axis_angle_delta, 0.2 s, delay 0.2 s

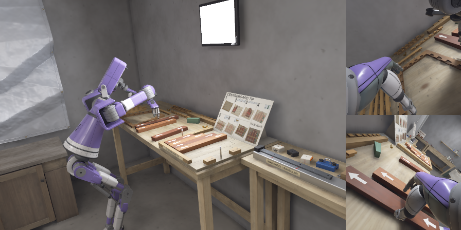R 503 34 68, 0 0 -100, 1 -100 0, 38, tips 15 10 124, 15 83 125, 6 43 74, -10 40 66. L 438 343 151, 0 0 -100, -100 0 0, 96, tips 15 12 123, 21 -106 124, 4 -106 125, -13 -107 122. Base. Camera -374 -1965 703, 44 85 -28, 87 -48 -10

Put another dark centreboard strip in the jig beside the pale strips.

right position: 0.3 0.0 -3.3; gripper: 3.1; thumb: 0.0 0.7 0.0; index: 0.0 -0.7 0.0; middle: 0.0 0.0 0.0; ring: 0.0 0.0 -0.1
left position: 0.0 0.0 0.0
base: 0.0 0.0 0.0
